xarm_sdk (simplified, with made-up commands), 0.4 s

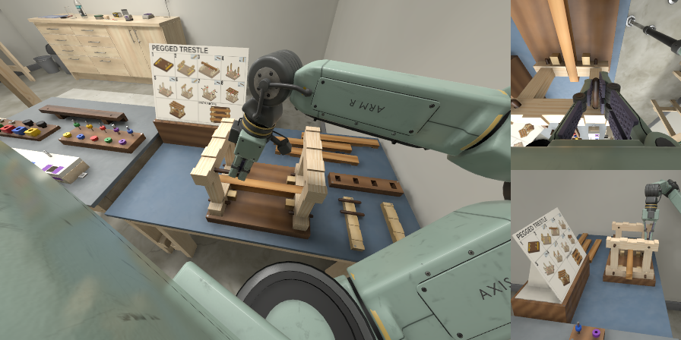R 452 230 238, -11 29 -95, -93 -36 0, 11. Base. Head 31 49. Camera 223 41 575, 56 34 -75, 52 -85 0
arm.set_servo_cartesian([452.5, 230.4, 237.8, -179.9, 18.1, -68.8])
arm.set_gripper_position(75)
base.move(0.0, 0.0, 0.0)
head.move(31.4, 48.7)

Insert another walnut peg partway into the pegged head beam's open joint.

arm.set_servo_cartesian([448.4, 240.7, 237.5, -179.9, 17.9, -68.8])
arm.set_gripper_position(1)
base.move(0.0, 0.2, 0.0)
